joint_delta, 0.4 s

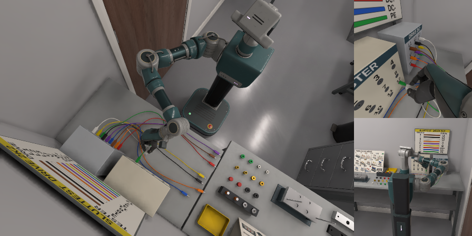R joints 100 32 -93 94 -127 101 -28, 660 -131 138, 56 15 -82, 15 -99 -8, 0, tips 16 35 124, 16 56 125, 7 45 63, -10 43 56, -22 42 51. Torso joints 598. Base. Camera 704 -1 1003, -28 -11 -95, -55 84 6

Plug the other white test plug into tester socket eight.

R484455491389500518526499t502512496i502489496m500500500r500500500l501499500 B500500500
